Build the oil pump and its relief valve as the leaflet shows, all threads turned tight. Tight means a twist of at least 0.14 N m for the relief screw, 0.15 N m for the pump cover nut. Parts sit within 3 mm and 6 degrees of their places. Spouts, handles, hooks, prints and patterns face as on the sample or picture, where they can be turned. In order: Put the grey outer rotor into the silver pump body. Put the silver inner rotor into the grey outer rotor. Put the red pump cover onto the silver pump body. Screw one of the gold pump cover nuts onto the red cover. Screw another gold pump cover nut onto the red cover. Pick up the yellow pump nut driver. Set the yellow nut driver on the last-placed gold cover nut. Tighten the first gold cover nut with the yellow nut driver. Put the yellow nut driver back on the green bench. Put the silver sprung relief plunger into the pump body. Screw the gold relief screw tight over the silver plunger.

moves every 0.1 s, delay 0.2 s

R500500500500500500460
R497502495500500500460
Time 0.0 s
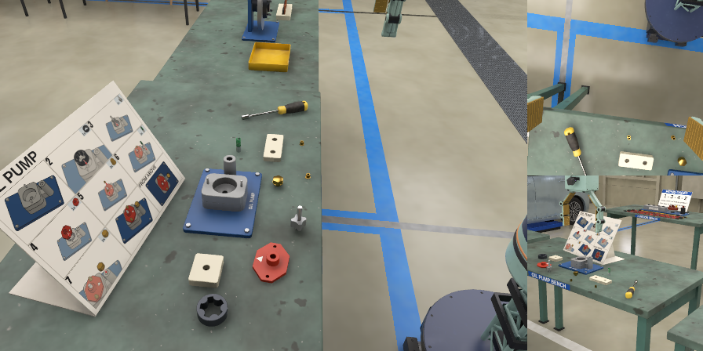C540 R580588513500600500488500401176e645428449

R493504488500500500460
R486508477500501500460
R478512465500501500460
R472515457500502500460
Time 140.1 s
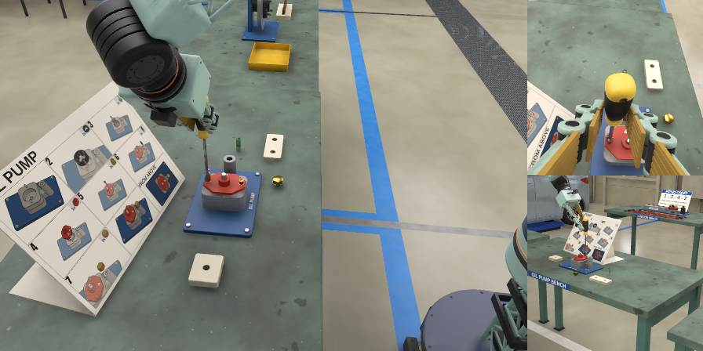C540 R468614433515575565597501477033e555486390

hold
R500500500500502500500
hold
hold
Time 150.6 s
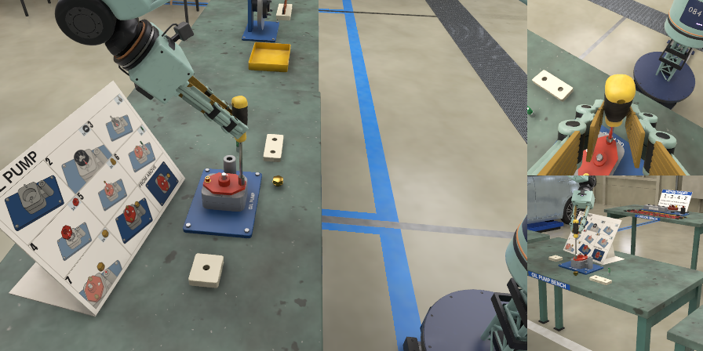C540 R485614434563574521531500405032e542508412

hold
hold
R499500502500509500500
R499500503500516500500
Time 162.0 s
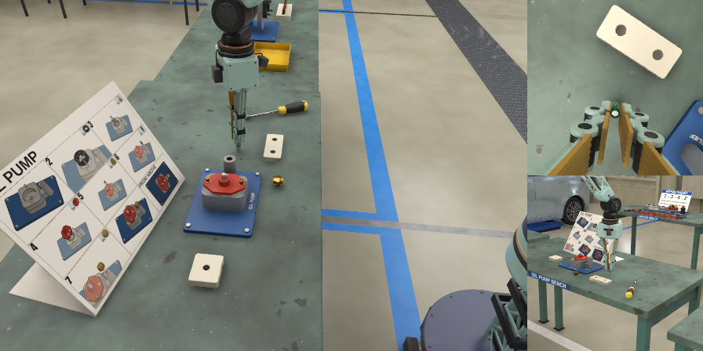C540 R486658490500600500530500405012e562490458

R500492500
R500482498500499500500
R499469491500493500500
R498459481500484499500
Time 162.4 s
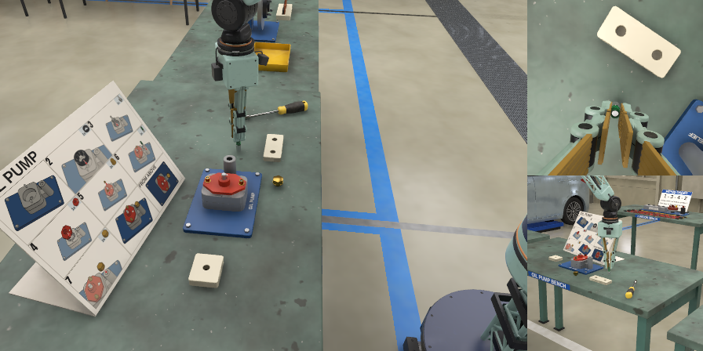C540 R486656490500600500531500405012e563489458

R497461467500474499500
R496467455499467499500
R495476449499464499500
R495483448499466499500
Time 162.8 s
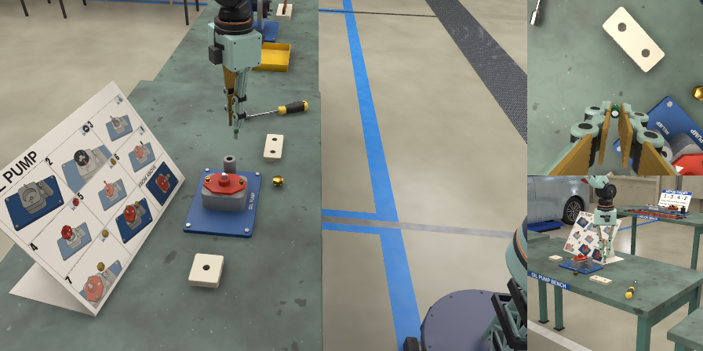C540 R485640480499600500558501418012e568478451

R495493453499474499500
R496500463499483499500
R497507479499492500500
R499510492498497500500
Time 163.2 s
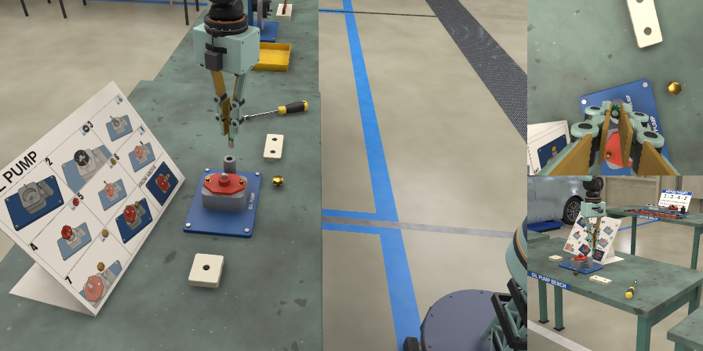C540 R482633458500600501587501452012e569472437

R500507499
hold
hold
hold
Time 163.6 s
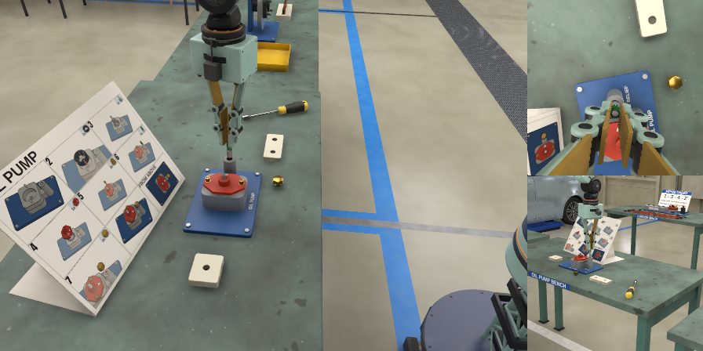C540 R482636455500600499590499456012e567474434

hold
R500501500
R500503500
R500505501
R500505501
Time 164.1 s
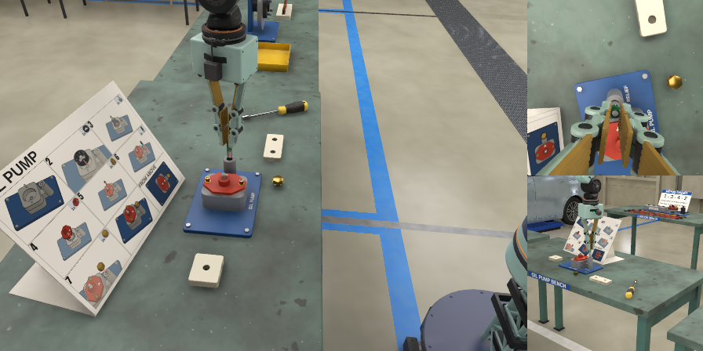C540 R482636455500600499590500456012e567474435

R500505500
R500505500
R500505500
R500505500
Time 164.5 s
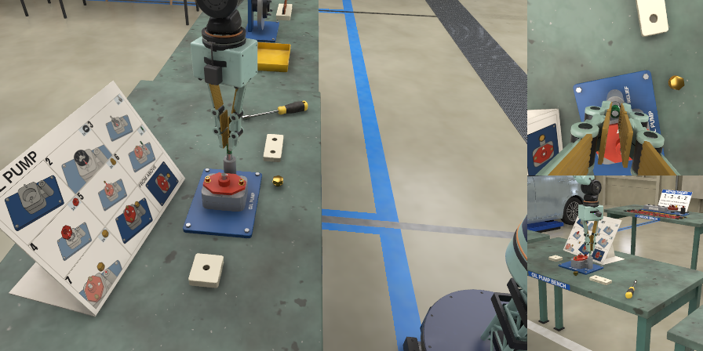C540 R482639455500600499590500456012e566475435

R500505500
R500505500
R500505500
R500505500
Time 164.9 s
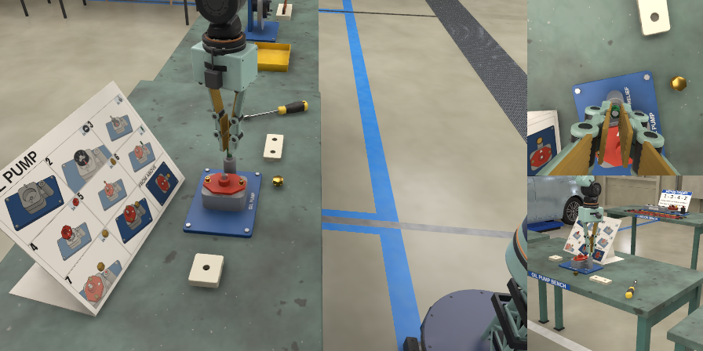C540 R482641455500600499590499456012e565476435

R500506500
R500506500
R500505500
R500505500
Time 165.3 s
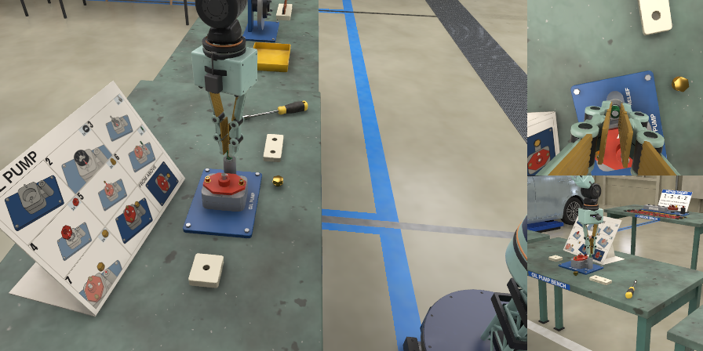C540 R481644455500600499590500456012e564477435

R500505500
R500506500
R500505500
R500504500
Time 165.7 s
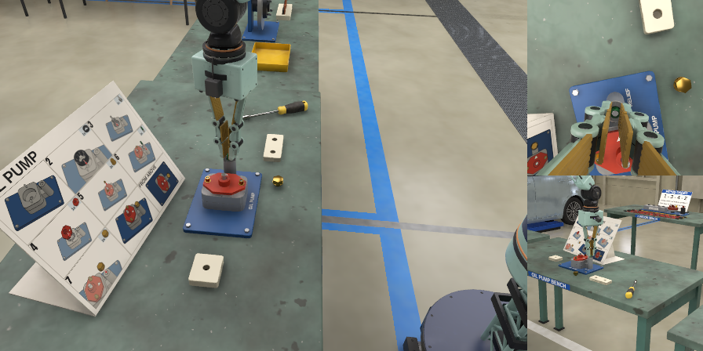C540 R481646455500600499590499456012e563479436

R500502500
R500501500
hold
hold
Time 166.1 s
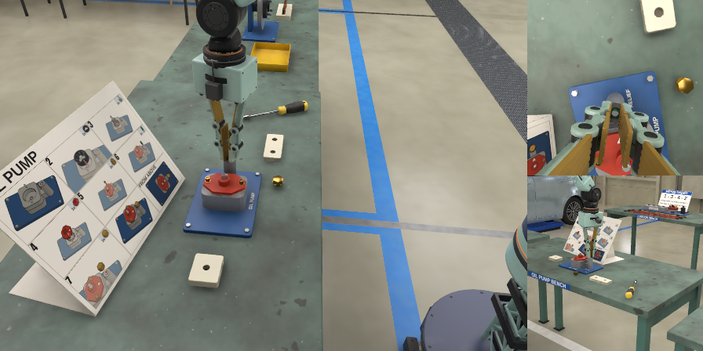C540 R481648455500600499590500456012e562480436

R500500500500500500532
hold
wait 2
R500500500
hold
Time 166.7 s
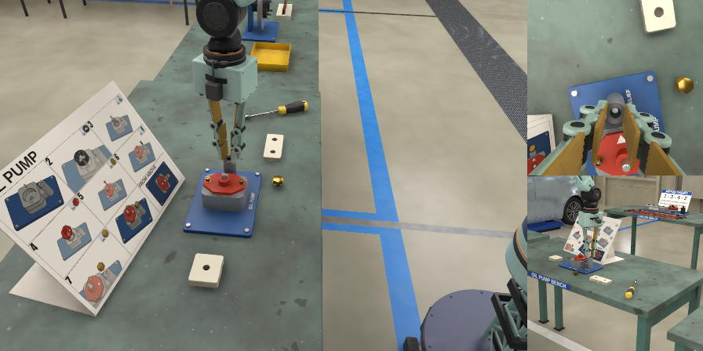C540 R482648455500600499590500456032e562480436

R501498500
R502492500
R507485500500499500500
R525485499500494500500
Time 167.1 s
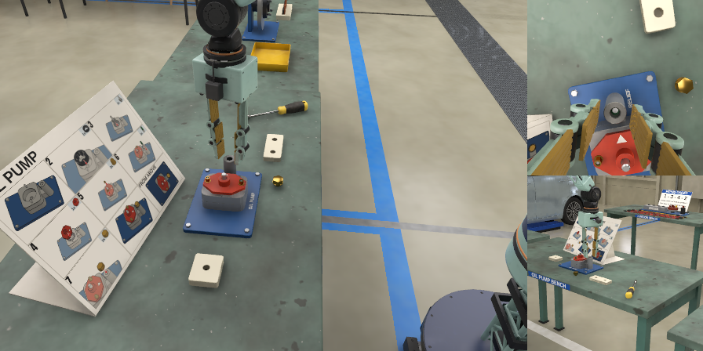C540 R482647455500600499590500456044e563480436

R543491498500488500500
R554501497500483500500
R555512496500482499500
R544522497500484499500
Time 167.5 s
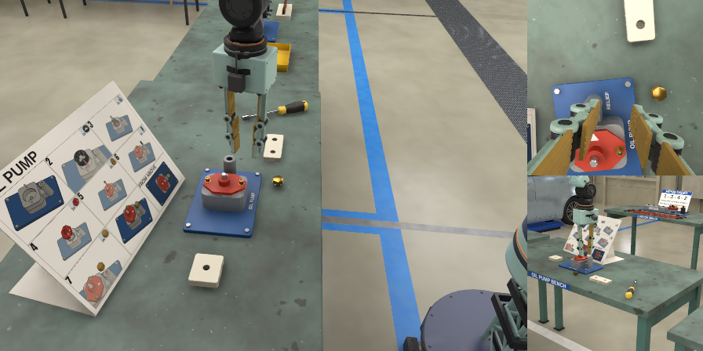C540 R495642454499600500595501468044e570471435

R530526498500488498500
R516524499500494498500
R506518499500498498500
R501508500
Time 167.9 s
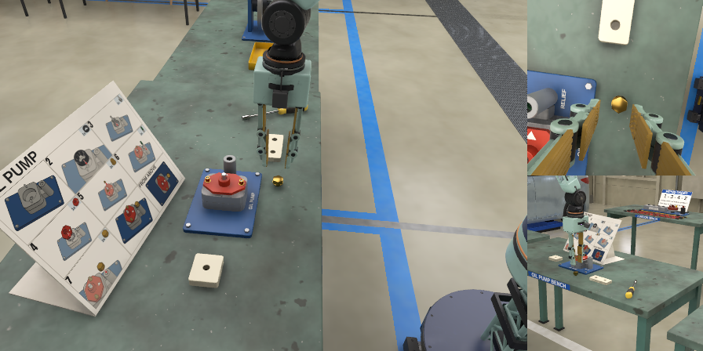C540 R512652453499600500599501489044e574466436

hold
hold
hold
R500505500
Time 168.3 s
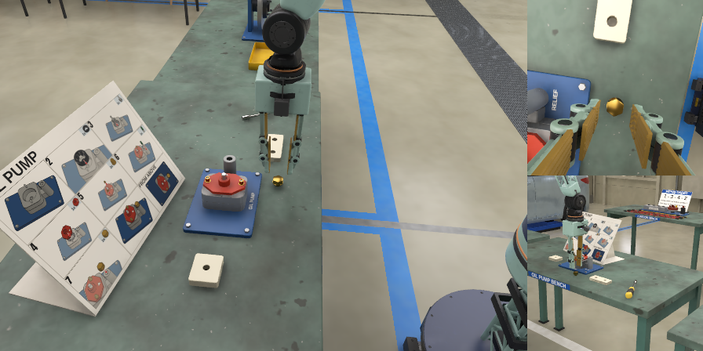C540 R513655453500600500599500489044e572469437

R500511500500498500500
R500517500
R500519500500498500500
R499515500
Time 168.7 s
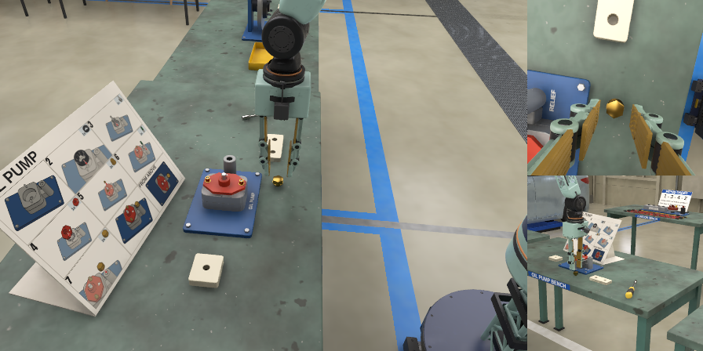C540 R513657453500600500600500491044e570471437

R500510500
R501504499
R500501500
hold
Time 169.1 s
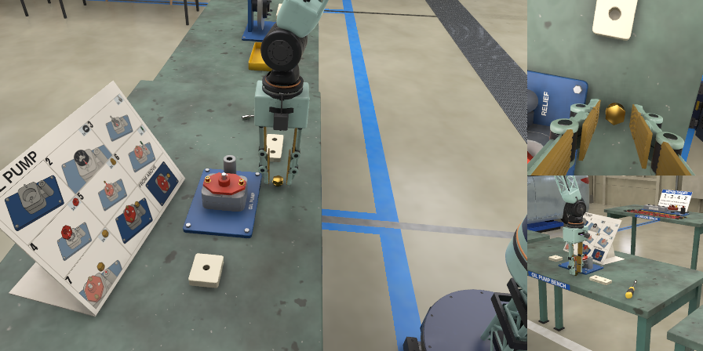C540 R513664452500600500600500492044e567475438

hold
R500500500500500500460
R500500500500500500460
R500500500500500500460
R500500500500500500468
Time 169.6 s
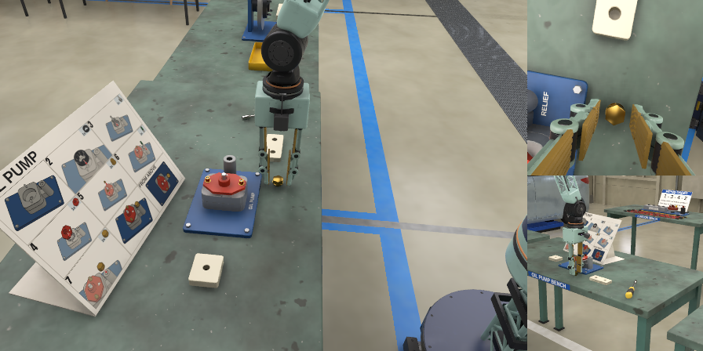C540 R513664453500600500600500492043e566476438

hold
hold
R500499500
R500492500
R499483500
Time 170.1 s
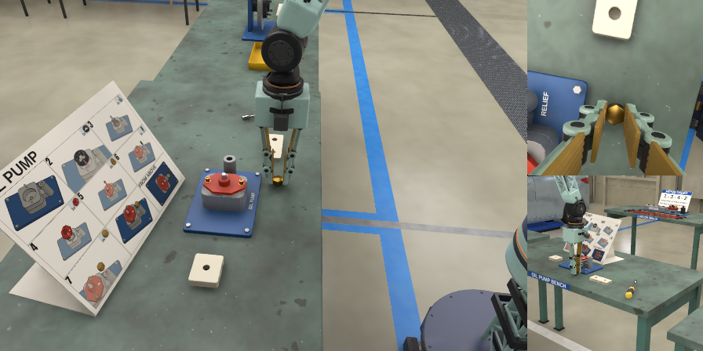C540 R513664453500600500600500492024e566476438

R495469500500497500500
R488460500500493499500
R476457501500487499500
R463463502500482499500
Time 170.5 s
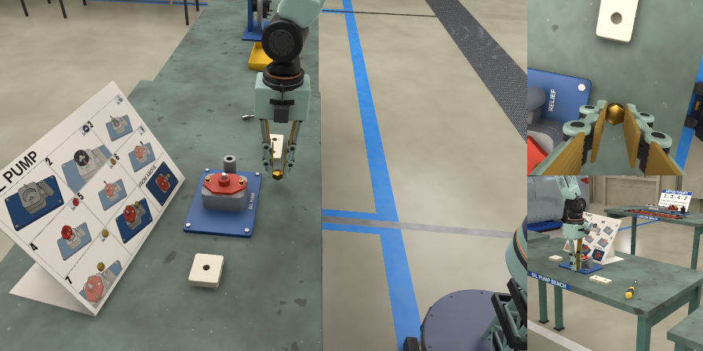C540 R512659453500600500600500493024e570471437

R453474503500480499500
R449486502500481500500
R455498502500486502500
R465505502500491502500
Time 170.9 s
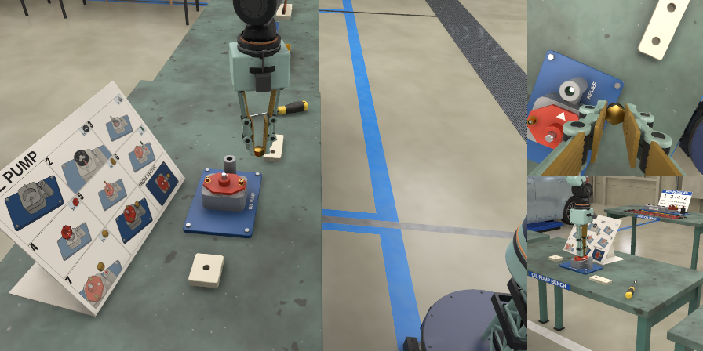C540 R497640454502600500598498519024e572468435

R480510502500495503500
R493512501
R499507500
hold
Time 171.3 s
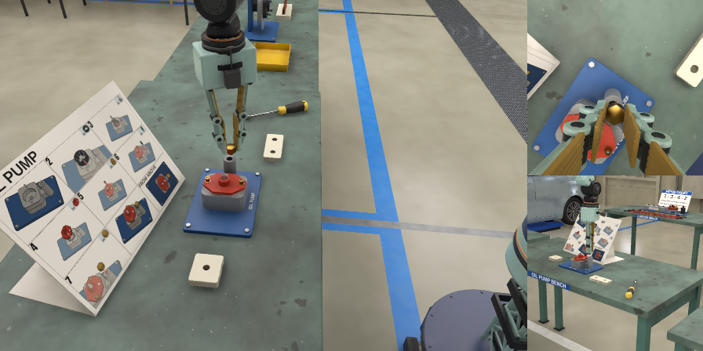C540 R482641455502600500594498534024e565477435

R500501500
hold
hold
hold
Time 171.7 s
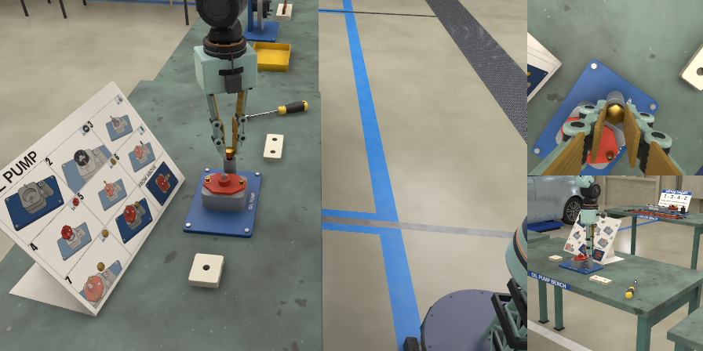C540 R482643455500600500594500534024e565477435

hold
R501501500
R501503500
R500504500
R500505500
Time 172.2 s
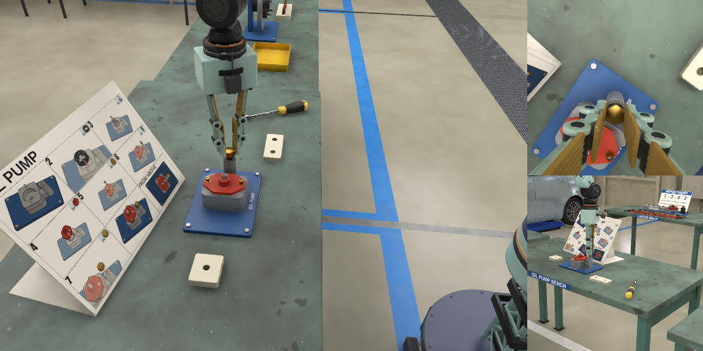C540 R482643455500600500594500534024e564477435

R500506500
R500499500
R500498500
hold
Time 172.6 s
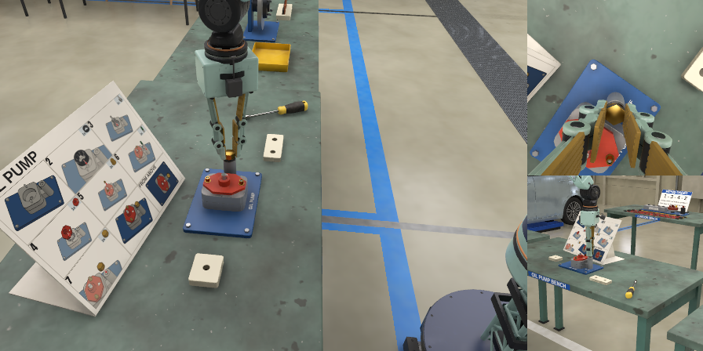C540 R482645455499600500594501534024e564478435

hold
hold
hold
hold
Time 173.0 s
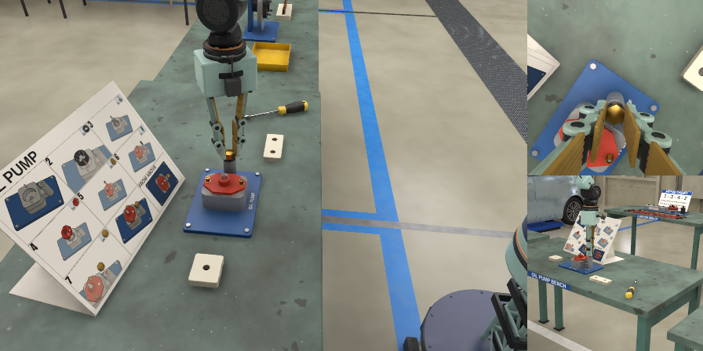C540 R482645455500600500594500534024e564478435

R500501500
R500502500
R500503500
R500503500
hold
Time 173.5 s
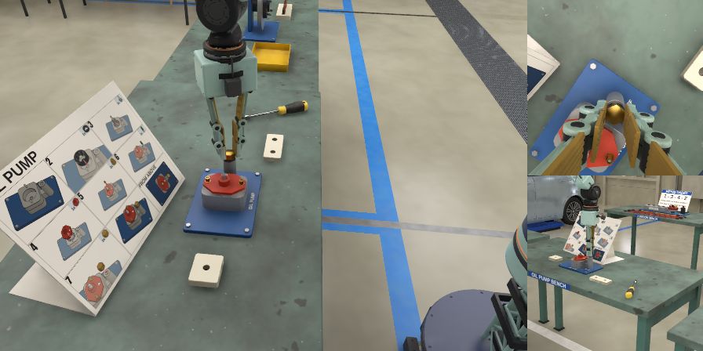C540 R482645455500600500594500534024e564478435

R500500500
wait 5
R500500500500517500505
R500500500500535500500
R500500500500540500500
R500500500500539500500
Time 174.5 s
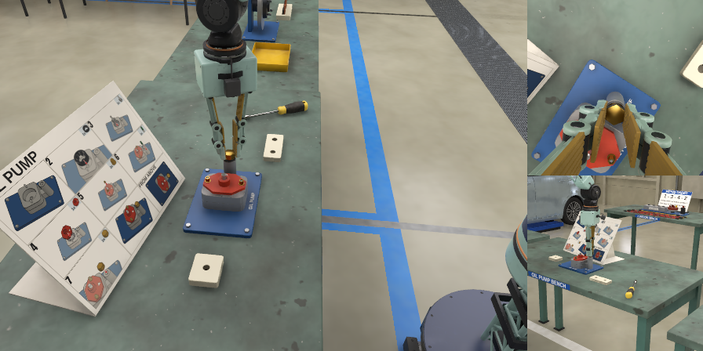C540 R482645455500600500597500524024e564478435

R500500500500539500500
R500500500500539500500
R500500500500539500500
R500500500500539500500
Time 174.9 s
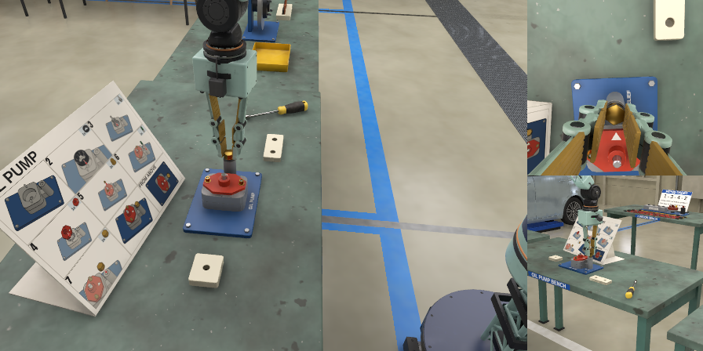C540 R482645455500600500593500463024e564478435

R500500500500540500500
R500500500500540500500
R500500500500539500500
R500500500500539500500
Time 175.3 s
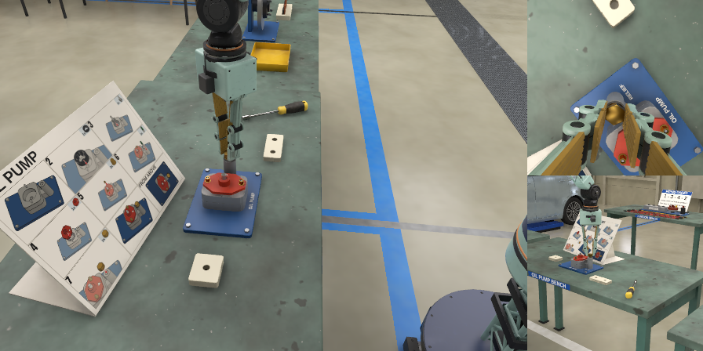C540 R482645455500600500555500417025e564478435

R500500500500540500500
R500500500500540500500
R500500500500539500500
R500500500500540500500
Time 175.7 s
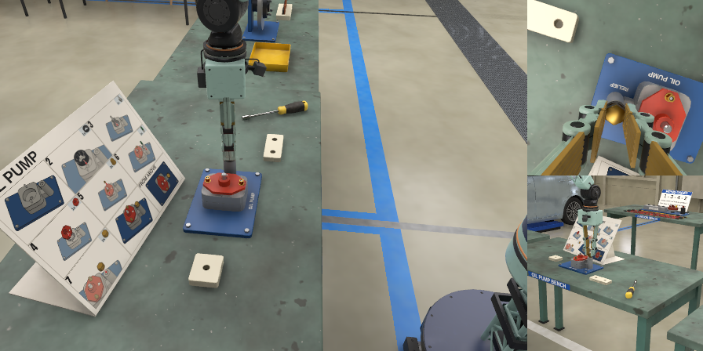C540 R482645455500600500497500400025e564478435

R500500500500540500500
R500500500500539500500
R500500500500539500500
R500500500500540500500
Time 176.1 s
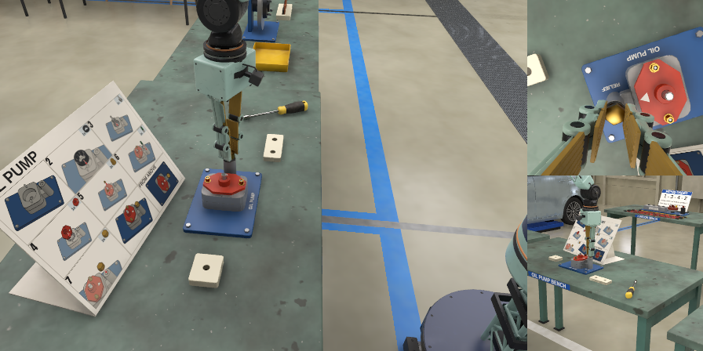C540 R482645455500600500440500420025e564478435

R500500500500540500500
R500500500500540500500
R500500500500539500500
R500500500500539500500
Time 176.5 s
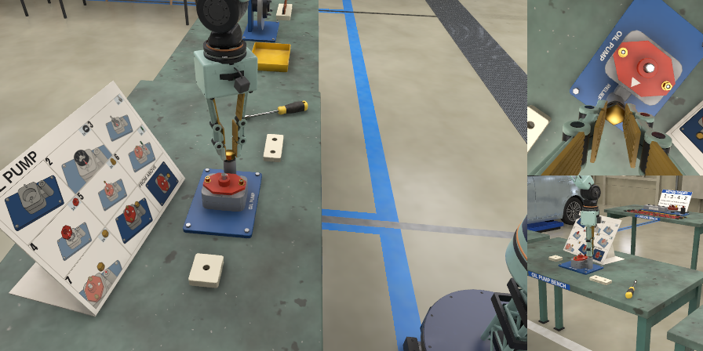C540 R482645455500600500405500470025e564478435

R500500500500540500500
R500500500500540500500
R501500500500539500500
R501500500500539500500
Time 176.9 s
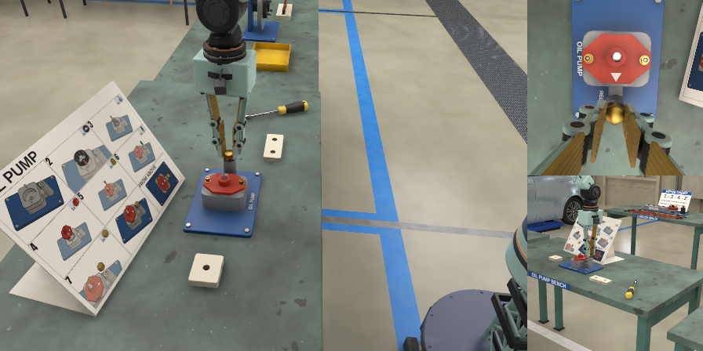C540 R482645455500600500403500523025e564478435

R500500500500540500500
R500500500500540500500
R501500500500540500500
R501500500500540500500
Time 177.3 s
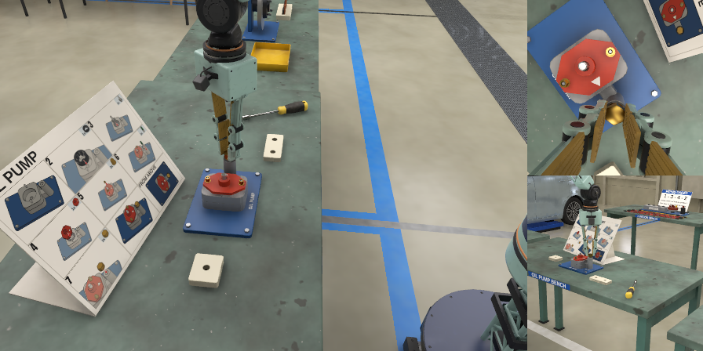C540 R482645455500600500434500575025e564478435

R501500500500529500500
R501500500500512500500
hold
hold
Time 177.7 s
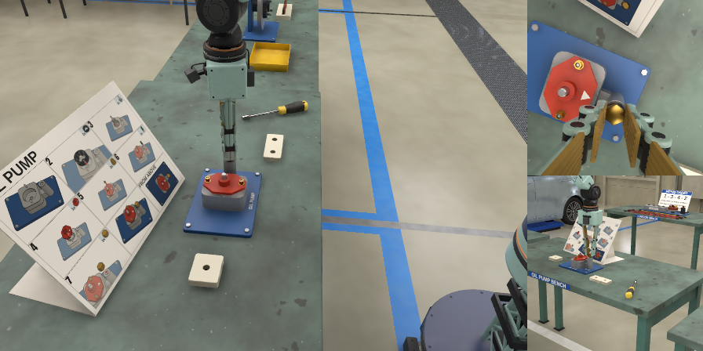C540 R482645455500600500487500599025e564478435

R501501500500500500511
hold
hold
hold
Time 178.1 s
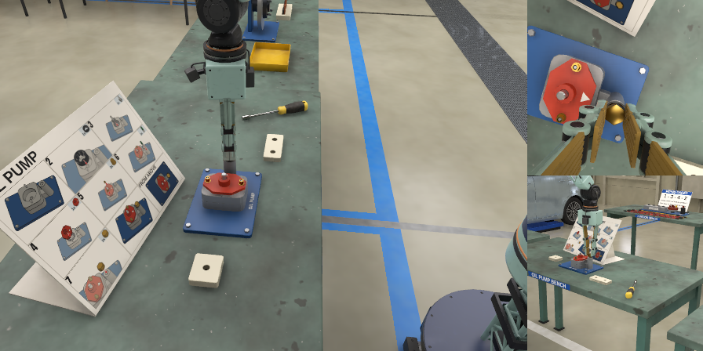C540 R482645455500600500493500600029e564478435

R500499500500496500500
R499499500500481500500
R500500500500466500500
R500501500500461500500
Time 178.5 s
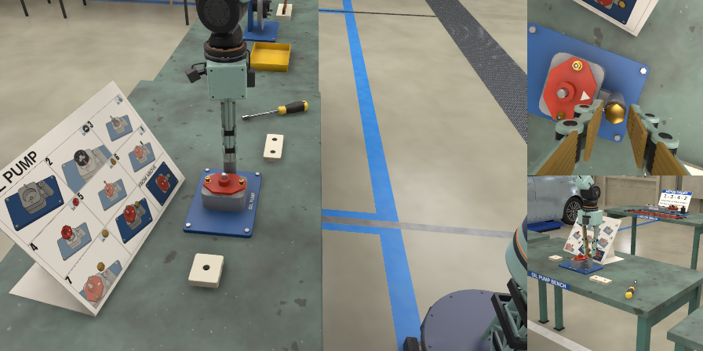C540 R482645455500600500487500599036e564478435

R500500500500460500500
R500500500500460500500
R500500500500460500500
R500500500500460500500
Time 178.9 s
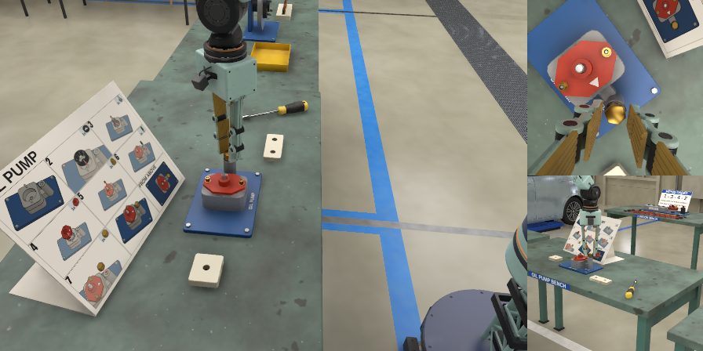C540 R482645455500600500433500574036e564478435

R500500500500460500500
R500500500500461500500
R500500500500461499500
R500500500500460499500
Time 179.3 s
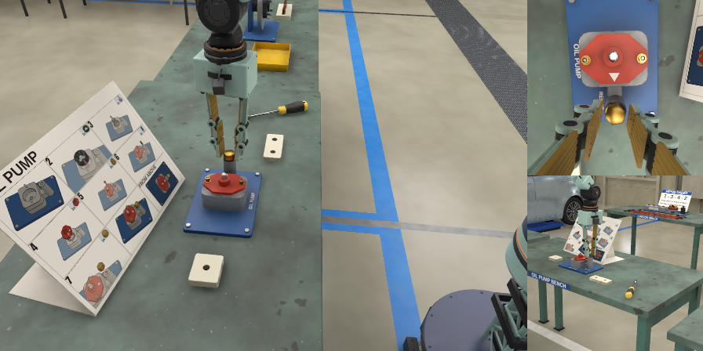C540 R482645455500600500402500521036e564478435

R500500500500460500500
R500500500500460500500
R500500500500460500500
R500500500500460500500
